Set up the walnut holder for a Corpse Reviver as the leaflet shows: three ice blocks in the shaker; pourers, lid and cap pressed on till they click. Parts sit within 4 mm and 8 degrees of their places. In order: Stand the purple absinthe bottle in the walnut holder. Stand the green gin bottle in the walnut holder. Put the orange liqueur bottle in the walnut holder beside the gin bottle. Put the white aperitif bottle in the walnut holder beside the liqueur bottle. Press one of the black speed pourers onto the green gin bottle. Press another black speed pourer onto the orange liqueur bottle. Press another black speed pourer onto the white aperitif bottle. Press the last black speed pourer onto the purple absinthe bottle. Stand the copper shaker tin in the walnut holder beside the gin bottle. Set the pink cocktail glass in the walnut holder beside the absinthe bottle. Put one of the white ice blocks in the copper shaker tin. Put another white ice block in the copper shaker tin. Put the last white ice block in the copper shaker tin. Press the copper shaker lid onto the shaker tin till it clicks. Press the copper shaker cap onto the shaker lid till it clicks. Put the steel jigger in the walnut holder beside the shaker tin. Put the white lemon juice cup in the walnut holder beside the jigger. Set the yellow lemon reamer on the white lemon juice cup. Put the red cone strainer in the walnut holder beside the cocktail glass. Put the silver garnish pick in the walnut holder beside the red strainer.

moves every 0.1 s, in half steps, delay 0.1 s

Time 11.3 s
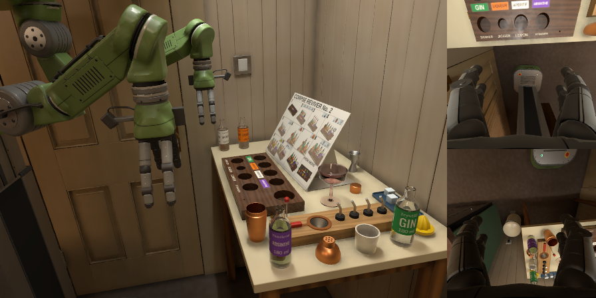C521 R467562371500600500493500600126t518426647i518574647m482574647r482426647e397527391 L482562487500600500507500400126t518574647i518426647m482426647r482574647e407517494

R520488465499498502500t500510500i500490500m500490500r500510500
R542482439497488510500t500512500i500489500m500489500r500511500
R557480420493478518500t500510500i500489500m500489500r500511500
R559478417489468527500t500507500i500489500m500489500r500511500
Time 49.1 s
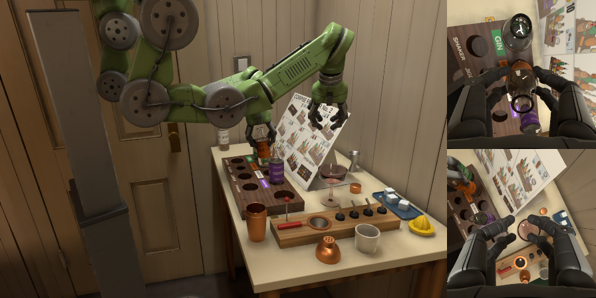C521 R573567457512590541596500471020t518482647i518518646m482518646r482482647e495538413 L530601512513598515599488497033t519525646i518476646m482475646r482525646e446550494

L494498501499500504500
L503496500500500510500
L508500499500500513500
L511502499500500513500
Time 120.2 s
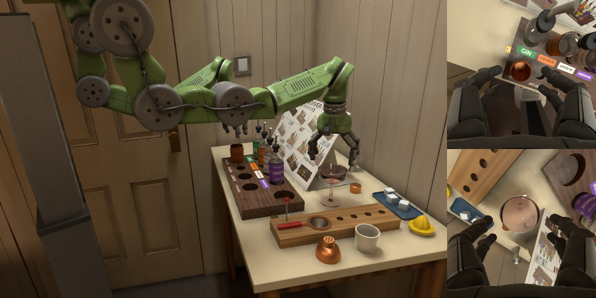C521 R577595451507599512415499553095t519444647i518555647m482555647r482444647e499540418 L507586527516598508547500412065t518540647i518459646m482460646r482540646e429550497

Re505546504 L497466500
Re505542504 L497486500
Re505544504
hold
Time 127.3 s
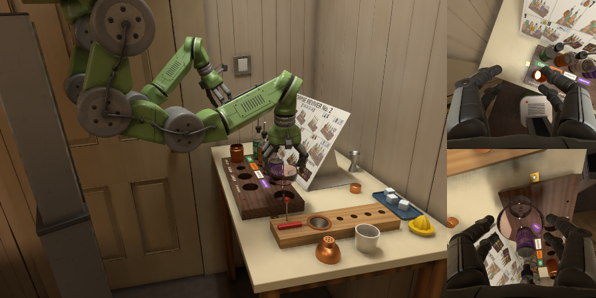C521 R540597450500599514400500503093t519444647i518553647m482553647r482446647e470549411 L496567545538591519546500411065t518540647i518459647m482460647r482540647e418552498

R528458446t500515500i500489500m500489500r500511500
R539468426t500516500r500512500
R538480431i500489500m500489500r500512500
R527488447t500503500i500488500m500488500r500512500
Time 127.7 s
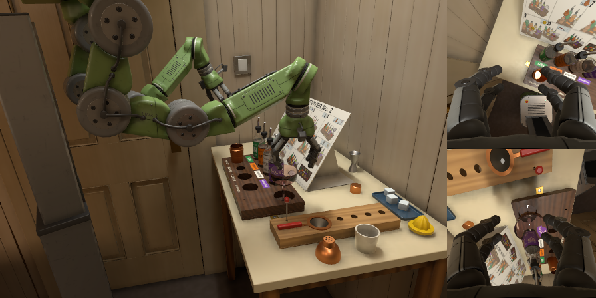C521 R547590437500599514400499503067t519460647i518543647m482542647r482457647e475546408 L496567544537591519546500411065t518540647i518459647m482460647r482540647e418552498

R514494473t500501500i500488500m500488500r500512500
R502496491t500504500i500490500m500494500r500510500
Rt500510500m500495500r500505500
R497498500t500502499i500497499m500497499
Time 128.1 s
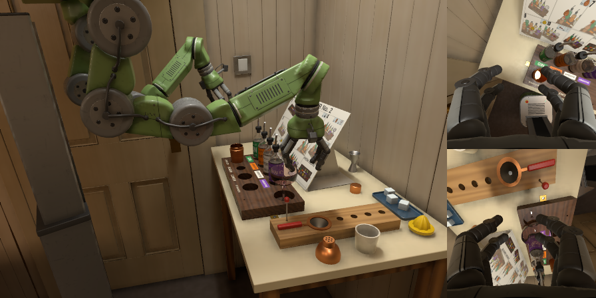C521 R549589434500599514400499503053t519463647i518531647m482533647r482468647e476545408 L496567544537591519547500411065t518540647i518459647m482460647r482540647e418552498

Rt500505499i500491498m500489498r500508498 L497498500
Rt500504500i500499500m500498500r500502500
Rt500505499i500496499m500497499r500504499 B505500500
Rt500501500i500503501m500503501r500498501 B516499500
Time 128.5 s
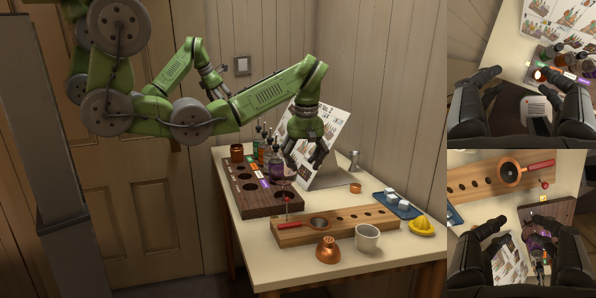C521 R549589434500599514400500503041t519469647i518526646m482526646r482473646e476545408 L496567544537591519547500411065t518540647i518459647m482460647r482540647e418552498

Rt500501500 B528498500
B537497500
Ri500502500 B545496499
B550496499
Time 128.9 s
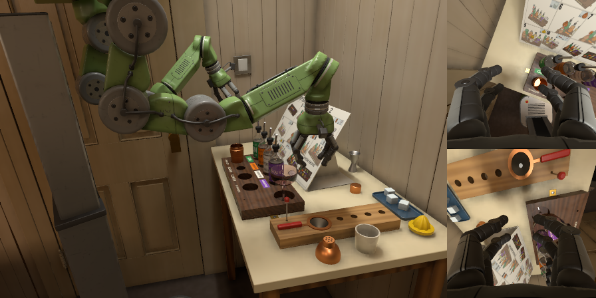C521 R563589440500599514400500503041t519471646i518528647m482528647r482472647e490545415 L509567551538591519546500411065t518540647i518459647m482460647r482540647e432552505

B551496499
B549496499
L493496497501500498500 B544496499
R491494495501500498500 B538497500
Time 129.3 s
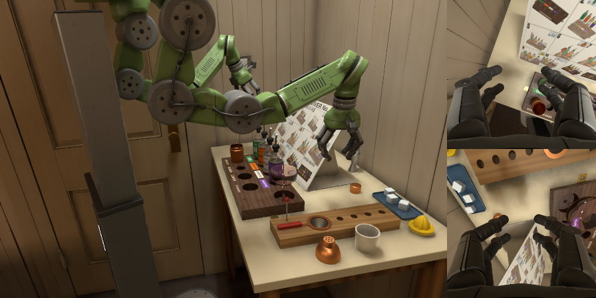C521 R583589450500599514400499504042t519471646i518529647m482528647r482472647e509545423 L530567561537591519546500411065t518540647i518459647m482460647r482540647e451552514

B528498500
B517499500
B507499500
hold
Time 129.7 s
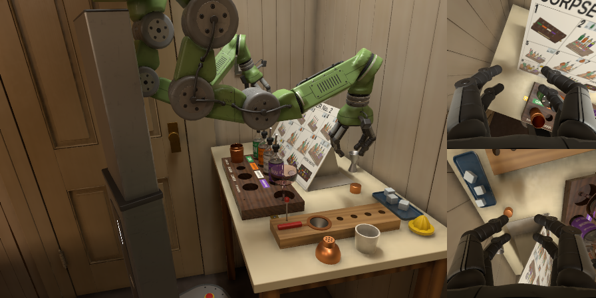C521 R591589454500599514400499504042t519471646i518529647m482528647r482472647e516545427 L538568564537591519546500411065t518540647i518459647m482460647r482540647e458552517

hold
hold
hold
hold
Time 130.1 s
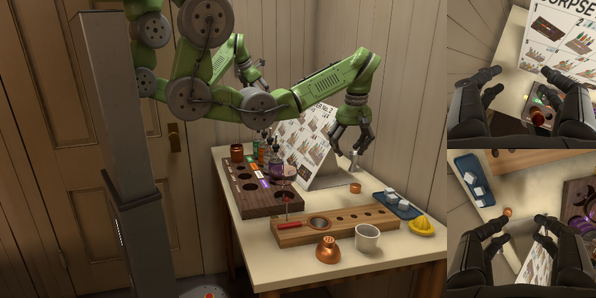C521 R589589453501599514400500504042t519471646i518529647m482528647r482472647e516545427 L536567563538590520546500411065t518540647i518459647m482460647r482540647e458552517

hold
hold
hold
hold
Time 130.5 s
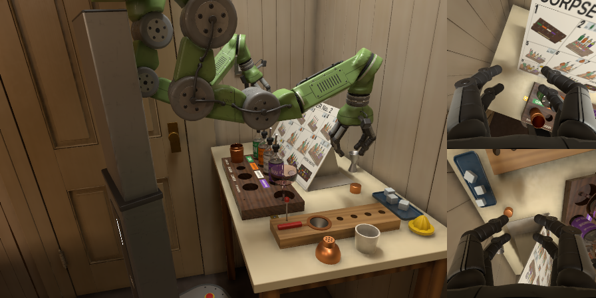C521 R590589453500599514400500504042t519471646i518529647m482528647r482472647e517545427 L537567564538591520546500411065t518540647i518459647m482460647r482540647e458552517

R492504481498506499500
R490510464497514500500
R486516450490534502500
R485518442485552503500
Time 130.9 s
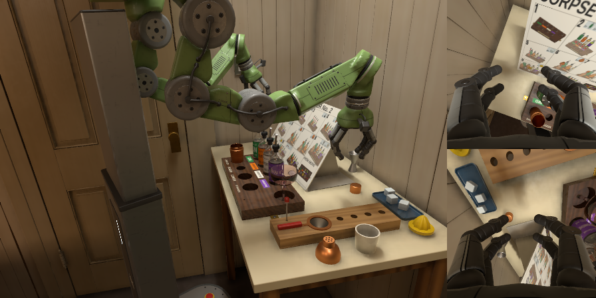C521 R589591448501599513401500512042t519471646i518529647m482528647r482472647e515546426 L537567564538590520546500411065t518540647i518459647m482460647r482540647e458552517

R486518445482564506500
R486518453482570509500
R490520458481572511500
R493522461482572513500
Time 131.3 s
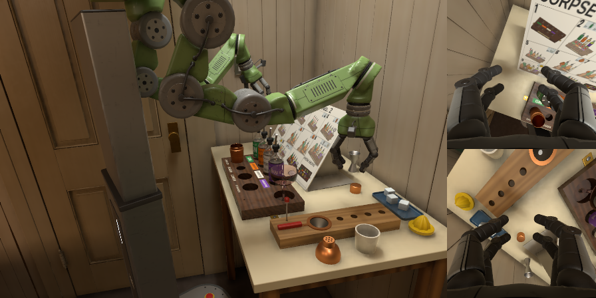C521 R586596435497600498422499562042t519471646i518529647m482528647r482471647e512545424 L537567564538590520546500411065t518540647i518459647m482460647r482540647e458552517

R496524463485572516500
R496528466489572517500
R501532473491572518500
R506536479492574519500
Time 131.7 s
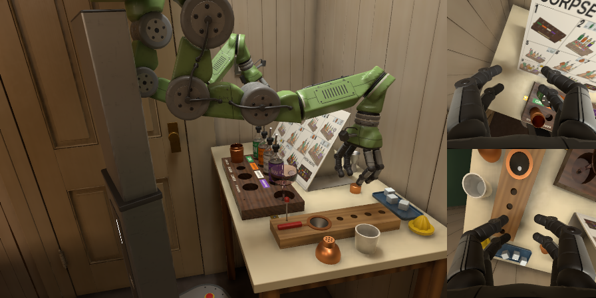C521 R585601429484599494458499591042t519471646i518529647m482528647r482471647e517542424 L537567564538591520546500411065t518540647i518459647m482460647r482540647e458552517

R515536491496574520500
R523532500499572520500e572490491 Le502498501
R531524507502572520500
R536518513504574521500
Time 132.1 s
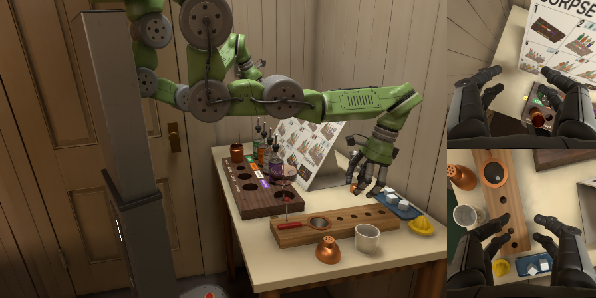C521 R589609428467594505512499599042t519471646i518529647m482528647r482471647e531538423 L537567564538591520546500411065t518540647i518459647m482460647r482540647e458552517

R539510516506574518500
R539508516510574516500
R540506517513572516500
R540504517514572514500
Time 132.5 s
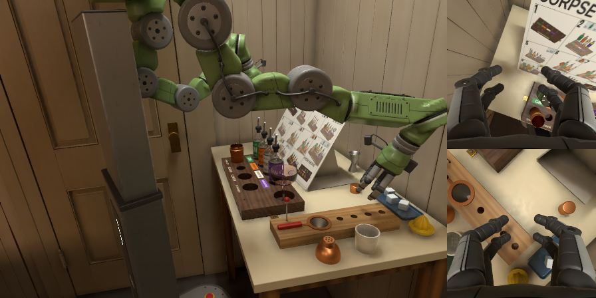C521 R598611432463588530562500578042t519471646i518529647m482528647r482471647e546533418 L537567564538591520546500411065t518540647i518459647m482460647r482540647e458552517

R540504517517572511500
R539504519519574508500
R538504520519574505500
R539504521520574504500
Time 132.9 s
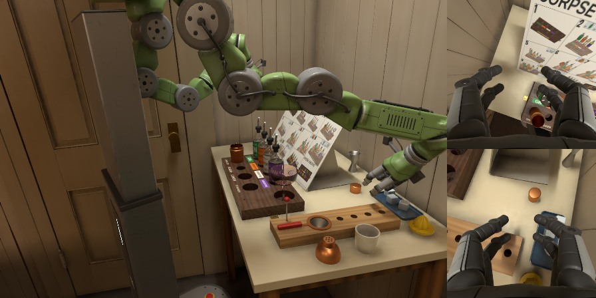C521 R607612437478579557594500535042t519471646i518529647m482529647r482471647e550534413 L537567564538591520546500411065t518540647i518459647m482460647r482540647e458552517

R544506525520568501500
R550506527518560497500
R547504525513542497500
R538502523507524498500
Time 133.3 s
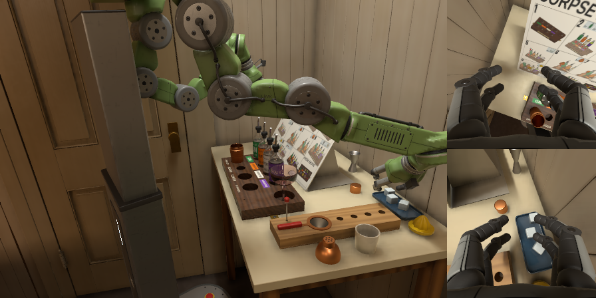C521 R618614442507571570599501489042t519471646i518529647m482529647r482471647e544539411 L537567564538590520546500411065t518540647i518459647m482460647r482540647e458552517

R523500513
R506500505
R499498502500500497500
hold
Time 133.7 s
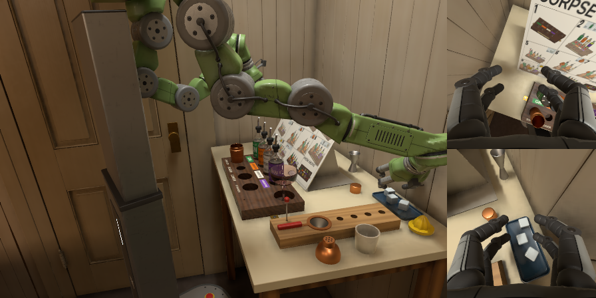C521 R623614445512569571598501482042t519471646i518529647m482529647r482471647e545540412 L537567564538591520546500411065t518540647i518459647m482460647r482540647e458552517

R494498501e503490500 Le497490497
R496510502498502499500e502504501 Le497488497
R497524503
R496536502498502499500
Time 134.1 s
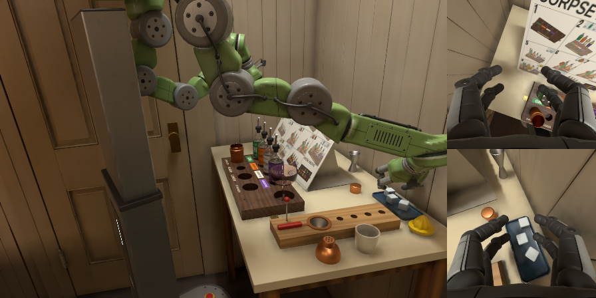C521 R622616445513570571598500481042t519471646i518529647m482529647r482471647e545540412 L537567564538591520546500411065t518540647i518459647m482460647r482540647e457551517

R499534502t500502500i500497500m500497500r500503500
R497532500t500508500i500492500m500495500r500505500
R497520500t500505500i500490500m500495500r500506500
R498508499t500505500i500495500m500495500r500505500
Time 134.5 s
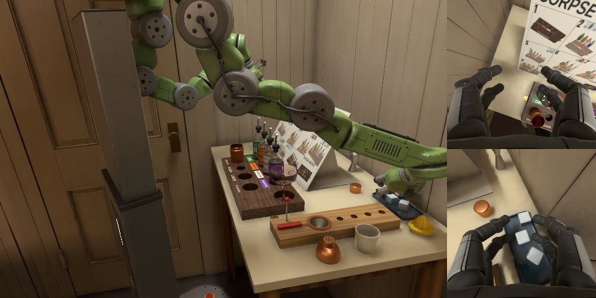C521 R623624445514570570598499481031t519477646i518523647m482525647r482475647e546543412 L537567564538591520546500411065t518540647i518459647m482460647r482540647e457551517

R497500500t500504500i500496500m500495500r500505500
Rt500502499i500498499m500497499r500503499
Rt500506498i500491497m500492497r500508497
Rt500501500i500499500m500498500r500502500
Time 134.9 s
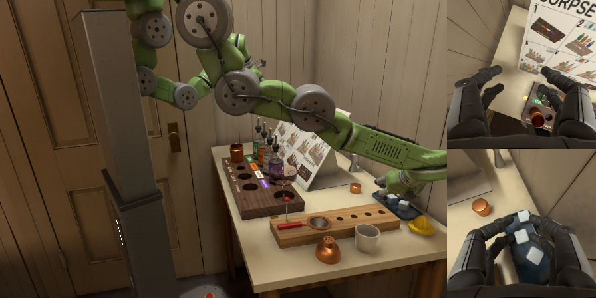C521 R623624445514570570598499481022t519480646i518519646m482520646r482480646e546543412 L537567564538590520546500411065t518540647i518459647m482460647r482540647e457551517

Rt500503500i500495499m500494499r500506499
Rt500505499i500493498m500490497r500510497
R499498502t500507498i500490497m500488496r500512496
Rt500498501i500504502m500501501r500499501
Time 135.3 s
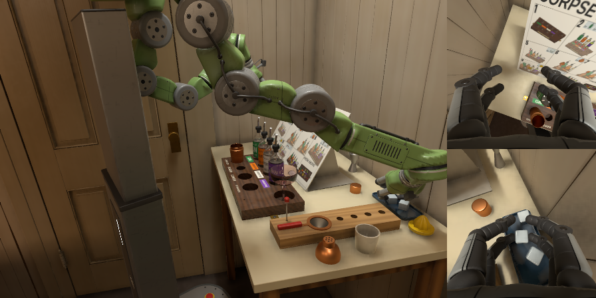C521 R623624445514570570598499481009t519486645i518511644m482518646r482482646e547543412 L537567564538591520546500411065t518540647i518459647m482460647r482540647e457551517

Ri500508503
Rr500498501
hold
hold
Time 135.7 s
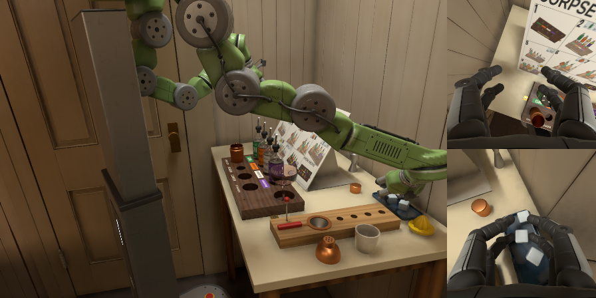C521 R623624445514570570598499481021t519482646i518518647m482520647r482480647e547543412 L537567564538591520546500411065t518540647i518459647m482460647r482540647e457551517

Rt500501500i500497500m500497499r500504499
Rt500505498i500492497m500491497r500509497
Rt500501500i500498499m500497499r500503499
Rt500503499i500495498m500493498r500507498
R496488502t500505499i500493498m500488496r500512496
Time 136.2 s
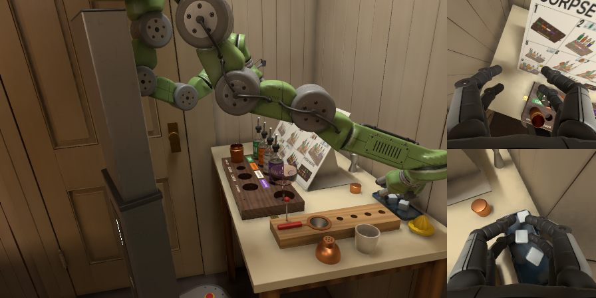C521 R623624445514570570598499481014t519484646i518514645m482518646r482482647e547543412 L537567564538591520546500411065t518540647i518459647m482460647r482540647e457551517

R496474502t500507497i500491497m500486495r500514495e485506503
R491452505e468518508
R482428513t500495502i500508503m500499500r500501500e454518512
R470408525500498500500m500498500
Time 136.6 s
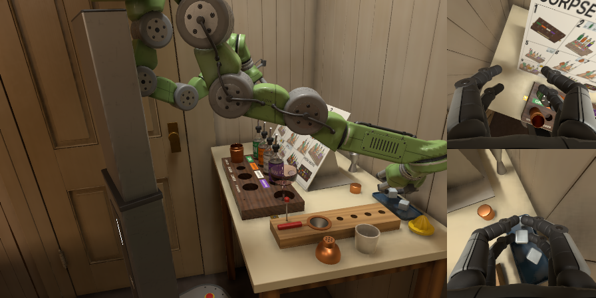C521 R621615446514570570598499481002t519490644i518507643m482518646r482482646e540546413 L537567564538591520546500411065t518540647i518459647m482460647r482540647e457551517

R457396534500494500500r500502500
R450392542499492502500m500497500
R447394547497490500500r500504500
R445396548497490500500m500496499
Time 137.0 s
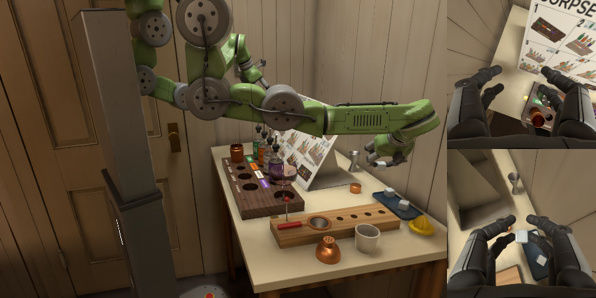C521 R612593454512571569599498485017t519483646i518516646m482519647r482481647e528542418 L537567564538591520546500411065t518540647i518459647m482460647r482540647e457551517

R444398550499490502500r500505499e465480518
R444398553497488503500m500495499e473492517
R442402556497488503500r500505498
R439406559497488503500m500495499
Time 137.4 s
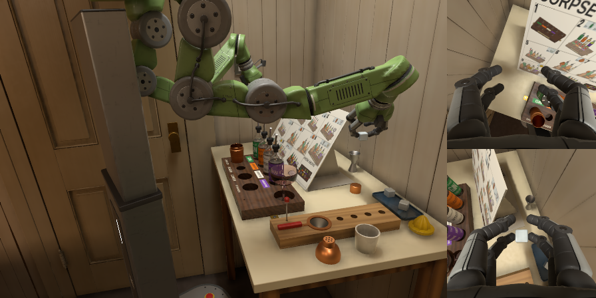C521 R602574464508573568600498491017t519483646i518516646m482518647r482482648e521539421 L537567564538591520546500411065t518540647i518459647m482460647r482540647e457551517

R438410561499488502500m500494498r500506498
R437414565497488500500
R435420571497488500500r500506498
R432428578499488502500m500493498
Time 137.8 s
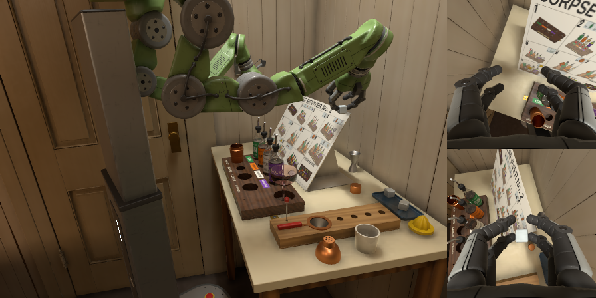C521 R587553479502575566600498499017t519483646i518516646m482518647r482482647e515536425 L537567564538591520546500411065t518540647i518459647m482460647r482540647e458551517

R429438584500486503500
R427452590500486503500m500493497r500507497
R423468592499488502500
R417486593502488501500m500492497
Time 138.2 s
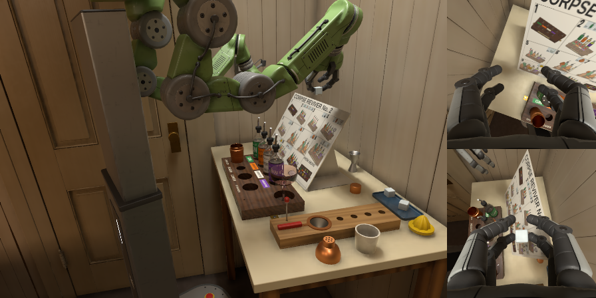C521 R572543498496576565600499508017t519483646i518517646m482518647r482482647e514536431 L537567564538591520546500411065t518540647i518459647m482460647r482540647e458551517

R411506588504486501500r500508497
R406522578504486501500
R401532569504488501500m500492497
R395538557504488501500m500491497
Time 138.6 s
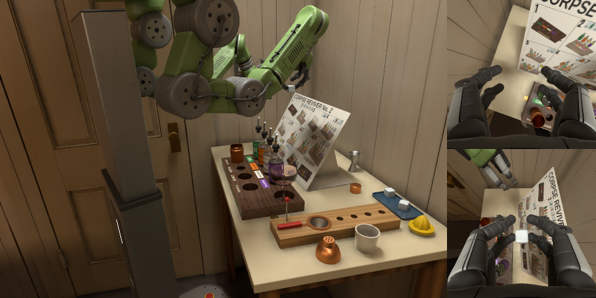C521 R552547515490575566599499517017t519483646i518517646m482518647r482482647e506540434 L537567564538591520546500411065t518540647i518459647m482460647r482540647e458551517

R391536546504486501500
R390540537506486502500r500509497
R392550531506488502500m500491497
R400568525506488502500m500490497
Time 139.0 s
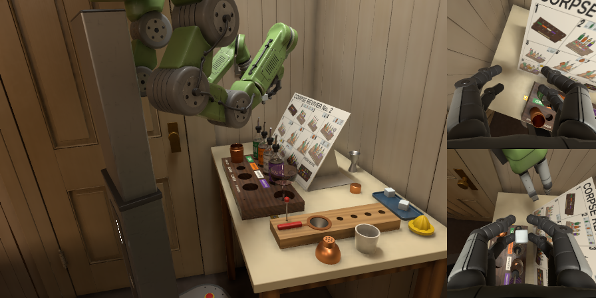C521 R529556524483573567597499526017t519483646i518517646m482518647r482482647e497547429 L537567564538591520546500411065t518540647i518459647m482460647r482540647e458551517

R415586519503490503500
R429598515503494503500r500510497
R440606511504496501500
R450608508
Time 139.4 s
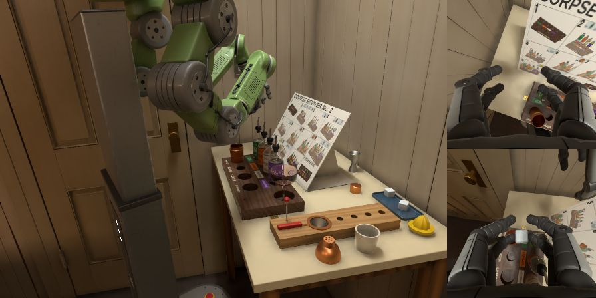C521 R512576528479571567595499531017t519483646i518517646m482518647r482482647e490555421 L537567564538591520546500411065t518540647i518459647m482460647r482540647e458551517

R458604507502498501500m500489497r500511497
R468590505
R477566502502500501500
R487544500
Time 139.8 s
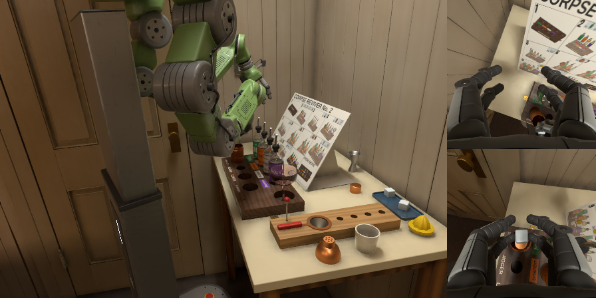C521 R505595530478570568595499531017t519483646i518517646m482518647r482482647e489560417 L537567564538591520546500411065t518540647i518459647m482460647r482540647e458551517

R494532498
R498522499m500488496r500512496
R501516498
R500512497
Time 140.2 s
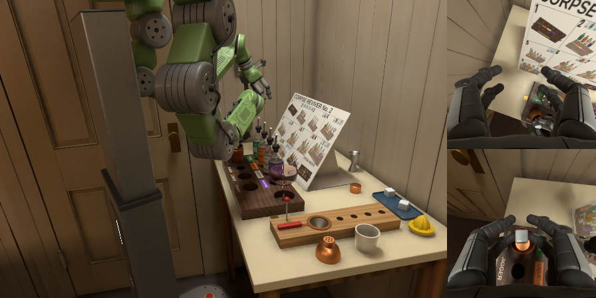C521 R505600530478570568595499531017t519483646i518517646m482518647r482482647e488561416 L537567564538591520546500411065t518540647i518459647m482460647r482540647e458551517

R498508499
Rr500513496
R498500499
Rm500487495
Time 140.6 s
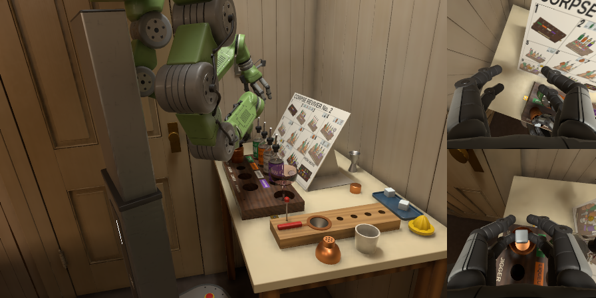C521 R505602530478570568595499531017t519483646i518517646m482518647r482483647e488561416 L537567564538591520546500411065t518540647i518459647m482460647r482540647e458551517

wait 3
Rr500513495e500542500
R500502497m500486495
Rr500514495
hold
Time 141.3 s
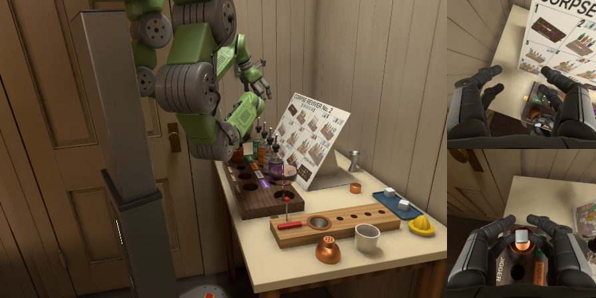C521 R505602530478570568595500531017t519483646i518517646m482518647r482483647e488561416 L537567564538591520546500411065t518540647i518459647m482460647r482540647e458551517

hold
Rt500494500i500506500m500492495r500508496
R500500497500502500500t500489500i500511500m500499496r500501497
Rt500489500i500511500m500502496r500498497
Rm500503498r500496498
Rm500505499r500495499
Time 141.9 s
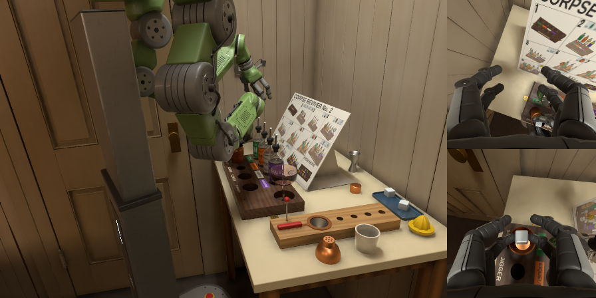C521 R505602529478570568595500530035t519474647i518525647m482519644r482481645e488561416 L537567564538591520546500411065t518540647i518459647m482460647r482540647e458551517

R497498497500502503500m500506501r500494500
Rm500507503r500493501
R498496499i500501500m500506503r500492502
R497484500500498497500m500506503r500492502
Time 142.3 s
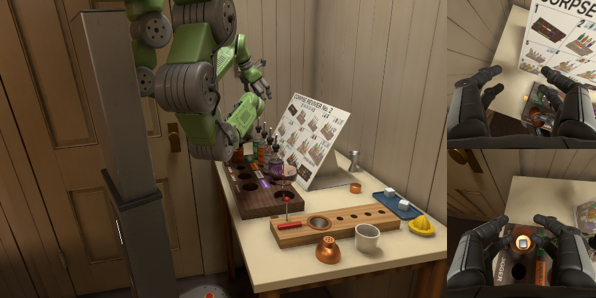C521 R505602529478570568596501529041t519472647i518528647m482524644r482477644e488561416 L537567564538590520546500411065t518540647i518459647m482460647r482540647e458551517

R497466503499496494500m500505502r500495502
R501432498500500497500m500502501r500499501
R510402490498506499500
R530390478497514497500m500499499
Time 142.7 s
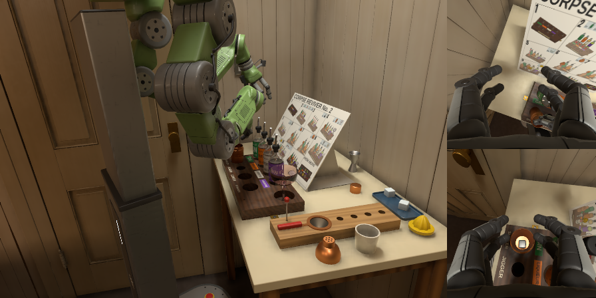C521 R505591529479570568595499530041t519472647i518529647m482530647r482470646e488558417 L537567564538591519546500411065t518540647i518459647m482460647r482540647e458551517

R549394468496518499500
R571410457496524499500
R587426452494530498500
R600440452493532499500
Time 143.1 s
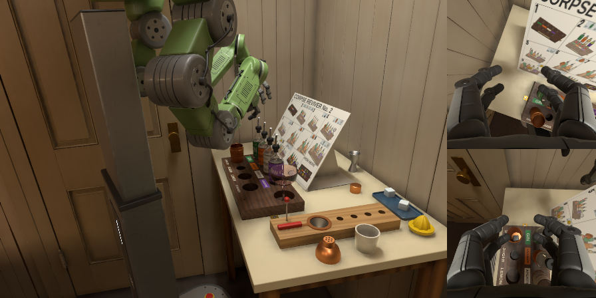C521 R518571522491573568599499515041t519472647i518529647m482529646r482471646e488552417 L537567564538590520546500411065t518540647i518459647m482460647r482540647e458551517

R606448455494532501500e516490525
R610452456494532501500e522494530
R610458456493532499500e532496534
R611464451494532498500e538496533 Le500498500
